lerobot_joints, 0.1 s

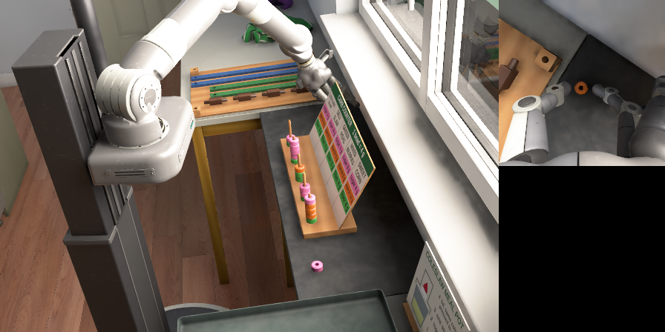R joints -64 69 -9 68 -7 25 106, 492 651 41, 30 26 -92, 65 -76 0, 39, tips 0 -32 176, 30 124 157, 0 30 178, -30 122 159. Torso joints 878. Camera 531 -1227 1083, -14 81 -56, 99 10 -11
{"j1.pos": -64.3, "j2.pos": 68.7, "j3.pos": -9.1, "j4.pos": 67.8, "j5.pos": -6.5, "j6.pos": 25.0, "j7.pos": 105.8, "grip.pos": 26, "thumb_x.pos": 0.0, "thumb_y.pos": -32.4, "thumb_z.pos": 175.7, "index_x.pos": 30.3, "index_y.pos": 124.3, "index_z.pos": 157.2, "middle_x.pos": 0.0, "middle_y.pos": 30.2, "middle_z.pos": 177.8, "ring_x.pos": -30.3, "ring_y.pos": 122.4, "ring_z.pos": 159.1, "t1.pos": 878.4}

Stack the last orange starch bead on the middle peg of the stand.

{"j1.pos": -64.3, "j2.pos": 70.2, "j3.pos": -9.2, "j4.pos": 67.0, "j5.pos": -6.2, "j6.pos": 24.1, "j7.pos": 106.1, "grip.pos": 23, "thumb_x.pos": 0.0, "thumb_y.pos": -28.4, "thumb_z.pos": 175.7, "index_x.pos": 30.3, "index_y.pos": 124.4, "index_z.pos": 157.1, "middle_x.pos": 0.0, "middle_y.pos": 26.2, "middle_z.pos": 177.8, "ring_x.pos": -30.3, "ring_y.pos": 125.1, "ring_z.pos": 156.5, "t1.pos": 878.4}
